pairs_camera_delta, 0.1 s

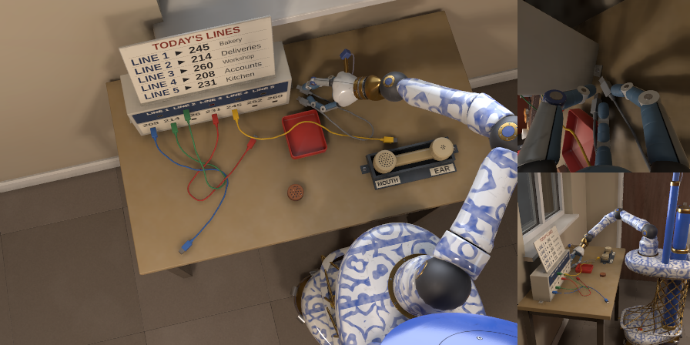R 145 -226 1587, -77 -5 64, 59 34 74, 27, tips 0 -21 146, 18 11 147, -19 11 146. Base. Camera 1510, -1 -25 -97

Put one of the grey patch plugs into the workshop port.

position x=-1 y=+1 z=+4 grip=+1 thumb thumb_x=+0 thumb_y=+0 thumb_z=+0 index index_x=+0 index_y=+0 index_z=+0 middle middle_x=+0 middle_y=+0 middle_z=+0 | base forward=+0 left=+0 turn_left=+0.0
